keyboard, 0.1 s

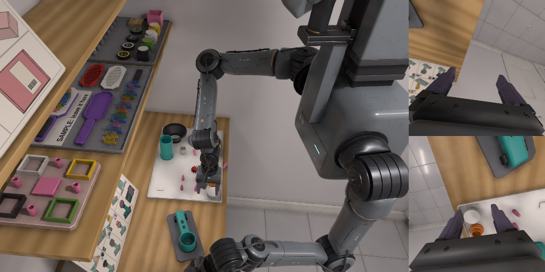R 58 1093 869, 0 100 0, -100 0 8, 63. L -10 971 398, -46 88 -11, 13 -6 -99, 94. Base. Camera 1175, 3 67 74, 100 -4 0

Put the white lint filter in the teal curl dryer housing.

R> d7 f10 w11 e1
